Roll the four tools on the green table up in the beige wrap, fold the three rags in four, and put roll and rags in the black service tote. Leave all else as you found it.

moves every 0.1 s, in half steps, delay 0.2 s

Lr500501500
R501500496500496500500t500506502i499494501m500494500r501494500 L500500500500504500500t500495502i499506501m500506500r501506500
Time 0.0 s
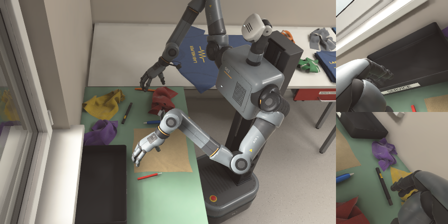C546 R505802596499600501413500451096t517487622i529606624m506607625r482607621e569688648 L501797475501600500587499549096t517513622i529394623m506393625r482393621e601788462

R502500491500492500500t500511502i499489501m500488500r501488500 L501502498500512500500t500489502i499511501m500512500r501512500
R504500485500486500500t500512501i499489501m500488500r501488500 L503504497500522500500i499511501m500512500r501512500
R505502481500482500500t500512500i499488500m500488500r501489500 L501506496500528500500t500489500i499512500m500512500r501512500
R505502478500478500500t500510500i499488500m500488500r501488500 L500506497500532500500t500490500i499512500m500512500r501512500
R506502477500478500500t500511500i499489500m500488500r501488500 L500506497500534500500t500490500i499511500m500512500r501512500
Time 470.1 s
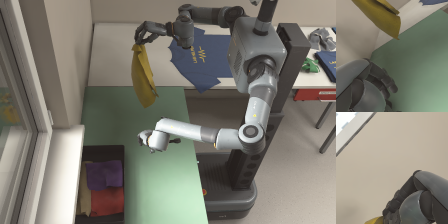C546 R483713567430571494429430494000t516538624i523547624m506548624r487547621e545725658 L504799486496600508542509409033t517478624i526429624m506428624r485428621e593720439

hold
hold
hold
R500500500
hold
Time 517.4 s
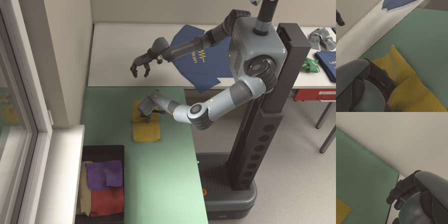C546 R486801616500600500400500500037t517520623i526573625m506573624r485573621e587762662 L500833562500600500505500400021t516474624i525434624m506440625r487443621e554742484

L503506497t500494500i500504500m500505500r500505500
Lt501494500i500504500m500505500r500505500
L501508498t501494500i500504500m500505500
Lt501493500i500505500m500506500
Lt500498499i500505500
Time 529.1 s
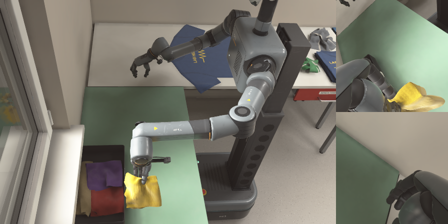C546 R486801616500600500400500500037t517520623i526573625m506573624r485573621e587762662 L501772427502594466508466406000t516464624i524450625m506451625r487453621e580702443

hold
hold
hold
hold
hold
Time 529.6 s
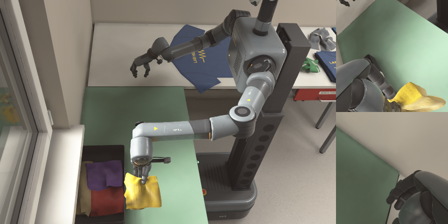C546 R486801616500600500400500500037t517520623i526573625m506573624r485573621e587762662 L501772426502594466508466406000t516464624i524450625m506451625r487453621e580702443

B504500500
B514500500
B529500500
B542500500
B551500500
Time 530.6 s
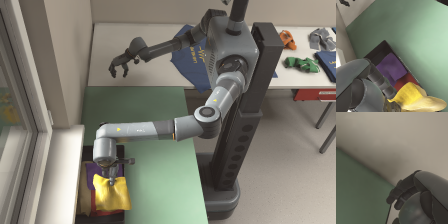C546 R454801613500600500400500500037t517520623i526573625m506573624r485573621e558762660 L468773424503594466508466406000t516464624i524450625m506451625r487453621e551702440

hold
hold
hold
hold
hold
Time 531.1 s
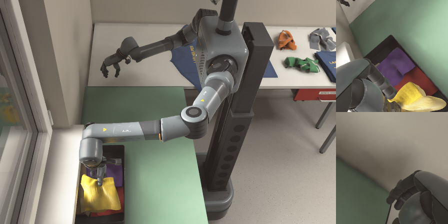C546 R446801612500600500400500500037t517520623i526573625m506573624r485573621e547762659 L461772423503594466508466406000t516464624i524450625m506451625r487453621e540702439

hold
hold
hold
hold
hold
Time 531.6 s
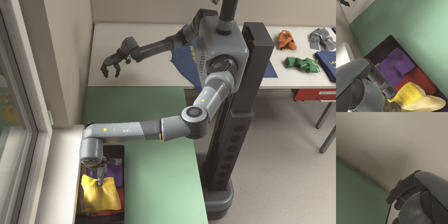C546 R446801612500600500400500500037t517520623i526573625m506573624r485573621e547762659 L460773423503594466508466406000t516464624i524450625m506451625r487453621e540702439

hold
hold
hold
hold
hold
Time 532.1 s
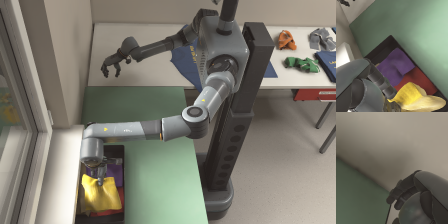C546 R446801612500600500400500500037t517520623i526573625m506573624r485573621e547762659 L461773423502594466508466406000t516464624i524450625m506451625r487453621e540702439

hold
hold
hold
L500500500
L501504496
L502510491
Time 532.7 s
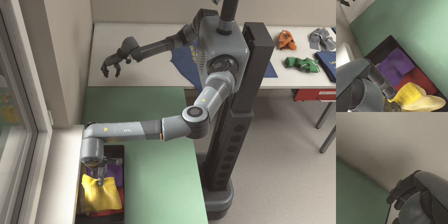C546 R446801612500600500400500500037t517520623i526573625m506573624r485573621e547762659 L461772423502594466508466406000t516464624i524450625m506451625r487453621e540702439

L500516487
L500520482
L499522479
L500522482
L500520482
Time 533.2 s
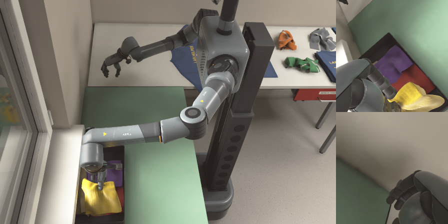C546 R446801612500600500400500500037t517520623i526573625m506573624r485573621e547762659 L461776420502594466508466406000t516464624i524450625m506451625r487453621e539704440

L500520482
L500522484
L500524487
L500526490
L501528493
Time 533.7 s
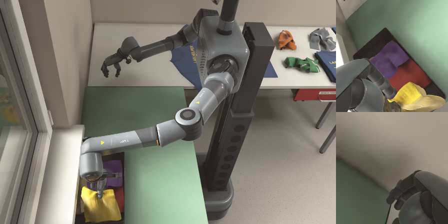C546 R446801612500600500400500500037t517520623i526573625m506573624r485573621e547762659 L461782415502594466508466406000t516464624i524450625m506451625r487453621e536708442

L501528496
L501526496
L500520497
L501514496
hold
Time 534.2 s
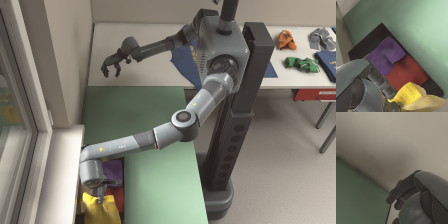C546 R446801612500600500400500500037t517520623i526573625m506573624r485573621e547762659 L461789413502594466508466406000t516464624i524450625m506451625r487453621e533712444

hold
hold
hold
hold
hold
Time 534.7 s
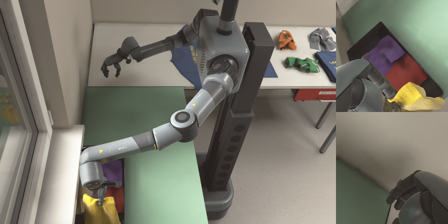C546 R446801612500600500400500500037t517520623i526573625m506573624r485573621e547762659 L461791413502594466508466406000t516464624i524450625m506451625r487453621e532713444

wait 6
L499500502
L499504507
L497508513498500499500
L496514517
L495518525497500500500
L497518526
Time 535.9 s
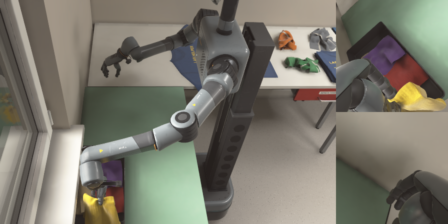C546 R446801612500600500400500500037t517520623i526573625m506573624r485573621e547762659 L461792414503594465508465407000t516464624i524450625m506451625r487453621e533713444

L497516526497500500500
L497516526
L498516527497500500500e503494497
L497516529
L498516527497500500500
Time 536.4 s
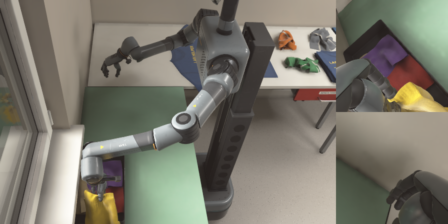C546 R446801612500600500400500500037t517520623i526573625m506573624r485573621e547762659 L459797421503593463508463407000t516464624i524450625m506451625r487453621e534714443

L498516527497500500500
L498516527496500499500
L498516527
L498518527497500500500
L498518524497500500500
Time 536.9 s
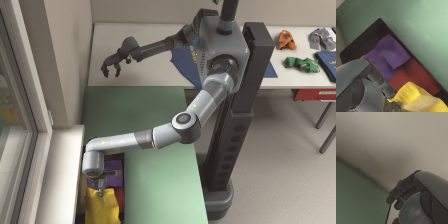C546 R446801612500600500400500500037t517520623i526573625m506573624r485573621e547762659 L459801428503592460508460409000t516464624i524450625m506451625r487453621e534714443

L497518526497500500500
L497518526497500500500
L497520526497500500500
L498520524
L498520524497500500500
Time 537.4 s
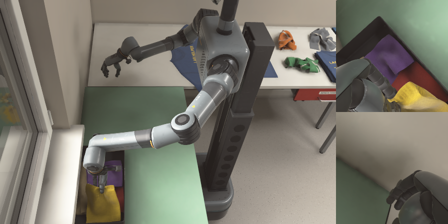C546 R446801612500600500400500500037t517520623i526573625m506573624r485573621e547762659 L458806435503591458508458410000t516464624i524450625m506451625r487453621e534716444

L498520524496500499500
L498520524
L498520524497500500500
L499520523
L501522524497500500500
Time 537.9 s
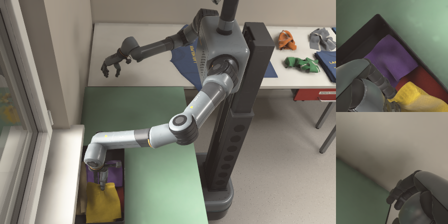C546 R446801612500600500400500500037t517520623i526573625m506573624r485573621e547762659 L458811441504589456507455411000t516464624i524450625m506451625r487453621e532718445

L499522523496500499500
L498522524496500499500e487506510
L497522523e487504510
L497522523497500500500
L498520522496500502500
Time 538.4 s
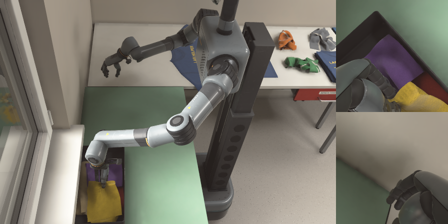C546 R446801612500600500400500500037t517520623i526573625m506573624r485573621e547762659 L457818447504588452507452412000t516464624i524450625m506451625r487453621e530721447

L500516516497500500500
L501512511
hold
hold
hold
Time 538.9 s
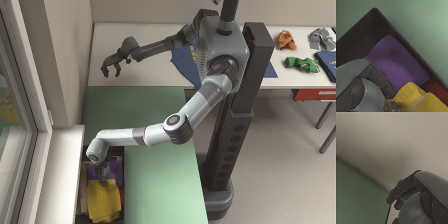C546 R446801612500600500400500500037t517520623i526573625m506573624r485573621e547763659 L457822452504587450507450414000t516464624i524450625m506451625r487453621e528723449

hold
hold
L500498500503500500500t505471487i499516493m500507495r500497500
L500498500507500501500t502490496i500497500m500492500r499489501
L500498500509500502500t501512500i502480501m500479500r497472502
L501498498509500502500t501521500i502476500m500477500r497471501
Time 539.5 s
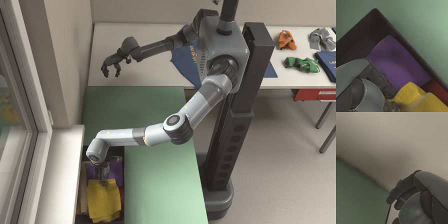C546 R446801612500600500400500500037t517520623i526573625m506573624r485573621e547763659 L457823453504587451507451413000t516464624i524450625m506451625r487452621e528723449

L503498500508500499500t501525500i502479499r498480499
L503498500507500501500t500514500i501487499m500488499r499493498
L500500503504502501500t500505500i501495499
L500500500i500498500
Lm500499500
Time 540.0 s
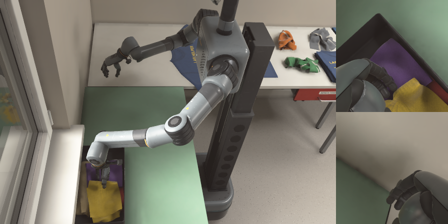C546 R446801612500600500400500500037t517520623i526573625m506573624r485573621e547763659 L457822453503591458508458409044t517484623i526423625m506425625r485422621e530723448

hold
L502500501503500500500
L502498507507500501500
L502498510510498500500
L501498511513498500500
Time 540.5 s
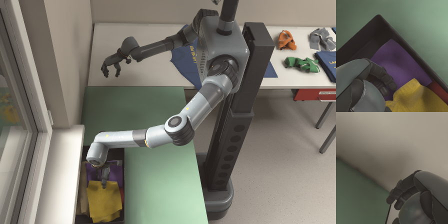C546 R446801612500600500400500500037t517520623i526573625m506573624r485573621e547763659 L457822453503592460507460409046t517485624i526422625m506422624r485422621e530723448

L503500513514500501500
L504500514514500501500
L503498513514500501500
L503498513513500500500
L503500513512500502500
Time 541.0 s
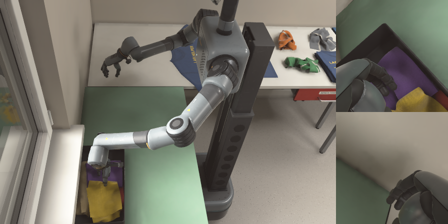C546 R446801612500600500400500500037t517520623i526573625m506573624r485573621e547763659 L458822457502596471508471405046t517485624i526422625m506422624r485422621e531725448

L503500513507500501500
L500500513506500499500
L500500516
L501500514503500500500
L500498513503500500500
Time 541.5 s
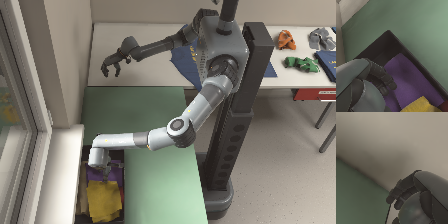C546 R446801612500600500400500500037t517520623i526573625m506573624r485573621e547763659 L458822461502598480508480402046t517485624i526422625m506422624r485422621e532726448

L500500513504500501500
L500500516
L501500514503500500500
L501498514503500500500
L501500514504500501500
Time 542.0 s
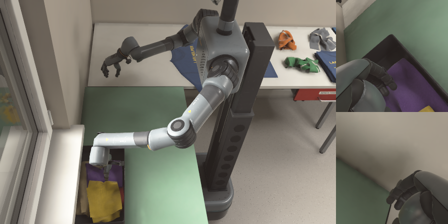C546 R446801612500600500400500500037t517520623i526573625m506573624r485573621e547763659 L458822465502598482508482402046t517485624i526422625m506422624r485422621e532726448

L501500514
L501500514503500500500
L500500516503500500500
L499500514504500501500
hold
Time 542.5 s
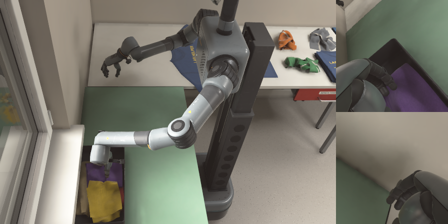C546 R446801612500600500400500500037t517520623i526573625m506573624r485573621e547763659 L458822469502599485508485401046t517485624i526422625m506422624r485422621e532727448

L502500501
Le497492500
hold
hold
L501490506501500498500
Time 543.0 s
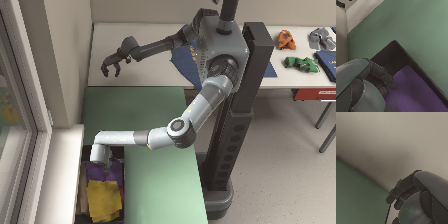C546 R446801612500600500400500500037t517520623i526573625m506573624r485573621e547762659 L458822470501599487508487401046t517485624i526422625m506422624r485422621e532727448

L501476508503500500500
L501462511504500501500
L504456514507500501500
L510454510507494501500
L518456507507488501500
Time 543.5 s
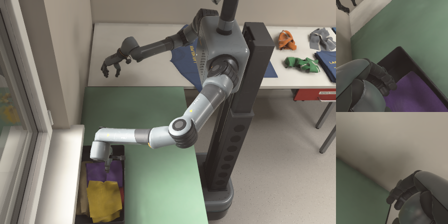C546 R446801612500600500400500500037t517520623i526573625m506573624r485573621e547762659 L458816472501599489508489401046t517485624i526422625m506422624r485422621e533724446

L523456503507486501500
L526458500506484499500
L526456500506484499500
L524456502506484502500
L524458502506484502500e539458480
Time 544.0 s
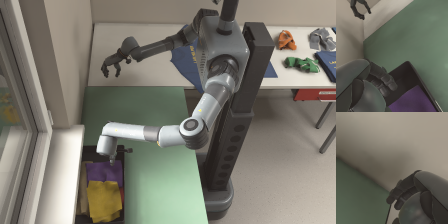C546 R446801612500600500400500500037t517520623i526573625m506573624r485573621e547762659 L463805474501600494519494402046t517485624i526422625m506422624r485422621e541717440

L523460501506484499500
L517468501506488499500
L513480500503492500500
L506490499
hold
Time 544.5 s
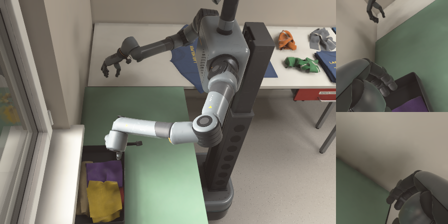C546 R446801612500600500400500500037t517520623i526573625m506573624r485573621e547762659 L469794474500600500533499406046t517485624i526422625m506422624r485422621e551707435

L500500500
hold
Rt500498500i500503500m500503500r500503499 L502498501t500502500i500497500m500497500r500497500
R507494501t500492500i501508500m500508500r499509500 L506494502500496500500t500508500i501492500m500491500r499492500
R514488501t500487500i501513500m500513500r499513500 L512490507502492501500t500513500i501487500m500486500r499487500
R520482504t500483500i502516500m500516500r499515500 L520486511502490501500t500517500i502484500m500483500r499484500
R523478503t500482500i502516500m500518500r498517500 L524482512500488500500t500517500i502483500m500483500r498482500
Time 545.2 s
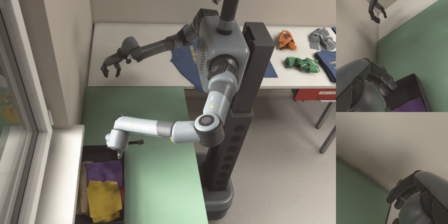C546 R446800612500600500400500500042t517518624i526576625m506576624r485576621e548762659 L470793474501600500535499406051t517487624i527419625m506419625r484419621e553705435

R526478503t500482499i502517499m500518500r499515500 L525480513500486500500t500516498i501487499m500484500r499484500
R526478503t500485498i501512499m500515500r499513500 L527480514500486500500
R526478503r499508500 L525480513500486500500i500496499
R526476503t500495499i500505499r499507499 L525480513500486500500r500498500
R526476503 L525480513501486498500t500501500
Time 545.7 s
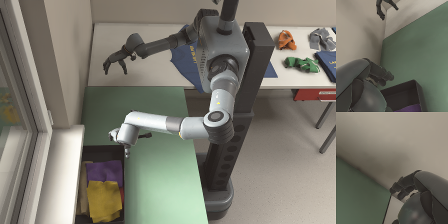C546 R452796613500600500400500500089t517494623i528600625m506600625r483598622e552761662 L475789477500600500545500410096t517509623i529398625m506396625r482396621e560699433

R527476502m500501500 L525480513500486500500
R526478503r500501500 L525480513500486500500
R526478503 L527480514500486500500
R526478503 L525480513502486501500
R526478503 L525480513502486501500
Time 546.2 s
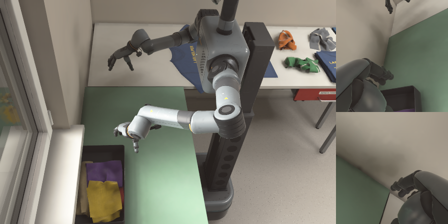C546 R460789614500600500400500500096t517487622i529607623m506607625r482607621e557760664 L483783481500600500557500418096t517513622i529396624m506393625r482393621e567691434

R526476500 L525480513500486500500
R526478500 L524480515501486498500
R519482502 L520484511501488498500
R513490503 L512490507500492500500
L505496504
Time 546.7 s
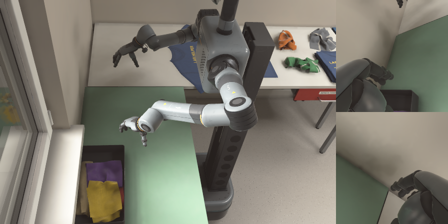C546 R467782614500600500400500500096t517487622i529607623m506607625r482607621e561758667 L490777485500600500568500426096t517513622i529396624m506393625r482393621e575684435

R500498500
hold
hold
hold
hold
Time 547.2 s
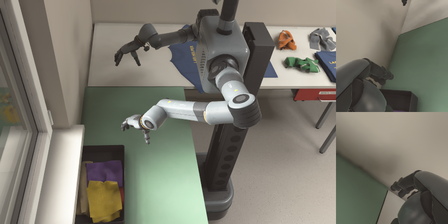C546 R468781614500600500400500500096t517487622i529607623m506607625r482607621e562758667 L491776486500600500570500429096t517513622i529396624m506393625r482393621e577682436

hold
hold
hold
hold
hold
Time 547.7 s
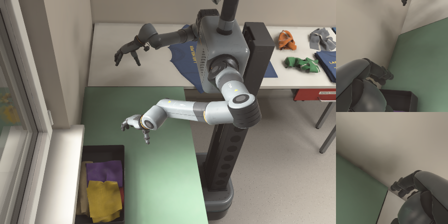C546 R468781614500600500400500500096t517487622i529607623m506607625r482607621e562758667 L491776486500600500570500429096t517513622i529396624m506393625r482393621e577682436

hold
hold
hold
hold
hold
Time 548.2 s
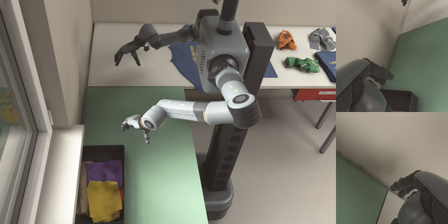C546 R468781614500600500400500500096t517487622i529607623m506607625r482607621e562758667 L491776486500600500570500429096t517513622i529396624m506393625r482393621e577682436

done
